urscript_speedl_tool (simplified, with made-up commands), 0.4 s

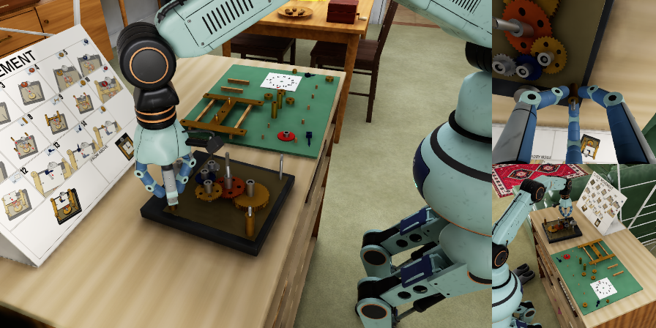R -140 432 481, 0 100 1, -67 0 -75, 18, tips 0 -17 146, 13 8 146, -16 9 146. Base. Camera 500, -1 61 79, 100 1 0

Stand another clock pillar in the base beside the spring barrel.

speedl(in_tool([0.000, 0.000, -0.022, 0.00, 0.00, 0.00]), a=5)
rq_move(213)
set_thumb([0.000, -0.003, 0.000])
set_index([0.008, 0.004, 0.000])
set_middle([-0.003, 0.003, 0.000])
set_base([0.000, 0.000, 0.000])
